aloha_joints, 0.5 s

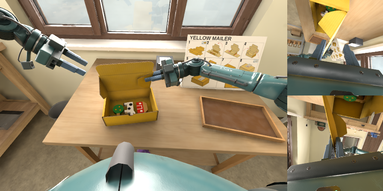R joints 71 49 -83 87 -23 47 -113, 518 -85 938, 8 97 -24, -92 -2 -40, 7. L joints 105 53 -99 90 -47 64 -59, 516 162 1017, 8 -68 -73, 100 6 6, 50. Torso joints 329. Base. Head -8 46. Camera 108 -11 1258, 69 -10 -72, -14 -99 0
[1.825, 0.927, -1.733, 1.569, -0.826, 1.117, -1.029, 0.45, 1.234, 0.863, -1.449, 1.518, -0.400, 0.819, -1.975, 0.06, 0.329, 0.000, 0.000, 0.000, -0.140, 0.805]

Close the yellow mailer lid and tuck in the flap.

[2.136, 0.528, -1.886, 1.773, -1.240, 1.183, -0.357, 0.45, 1.028, 0.951, -1.317, 1.694, -0.437, 0.667, -2.377, 0.00, 0.328, 0.000, 0.000, 0.000, -0.140, 0.804]
